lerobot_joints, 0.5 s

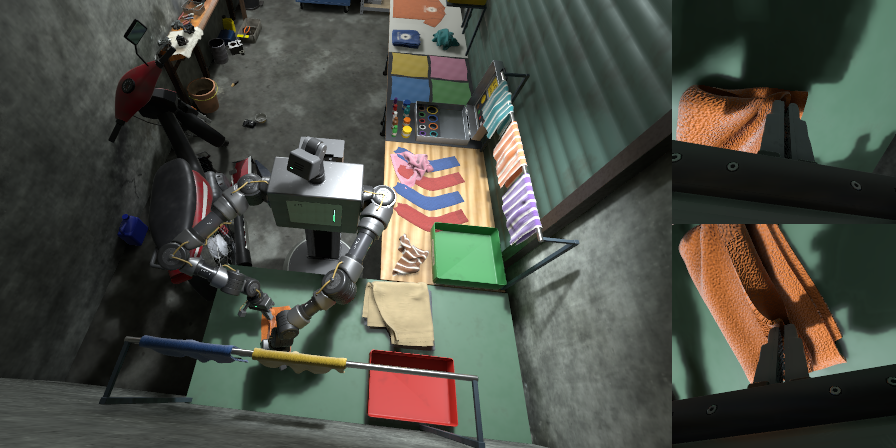R joints 86 42 -116 122 -37 -32 -11, 480 -173 840, 36 34 -87, -16 -89 -42, 4. L joints 87 -17 -123 47 -40 11 -4, 636 -141 841, 24 -34 -91, 13 -92 37, 3. Torso joints 734. Base. Camera 769 123 2278, -48 -3 -88, -9 100 2
{"right_j1.pos": 85.5, "right_j2.pos": 42.0, "right_j3.pos": -115.9, "right_j4.pos": 122.1, "right_j5.pos": -37.4, "right_j6.pos": -32.0, "right_j7.pos": -11.3, "right_grip.pos": 3, "left_j1.pos": 87.1, "left_j2.pos": -17.3, "left_j3.pos": -122.7, "left_j4.pos": 46.9, "left_j5.pos": -39.9, "left_j6.pos": 11.3, "left_j7.pos": -3.9, "left_grip.pos": 2, "t1.pos": 734.1, "forward.pos": 0.0, "left.pos": 0.0, "turn_left.pos": 0.0}

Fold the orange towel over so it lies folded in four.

{"right_j1.pos": 85.2, "right_j2.pos": 43.8, "right_j3.pos": -115.9, "right_j4.pos": 121.5, "right_j5.pos": -36.5, "right_j6.pos": -30.8, "right_j7.pos": -13.7, "right_grip.pos": 13, "left_j1.pos": 86.1, "left_j2.pos": -20.3, "left_j3.pos": -123.9, "left_j4.pos": 41.3, "left_j5.pos": -40.4, "left_j6.pos": 14.2, "left_j7.pos": -4.7, "left_grip.pos": 14, "t1.pos": 734.0, "forward.pos": 0.0, "left.pos": 0.0, "turn_left.pos": 0.0}
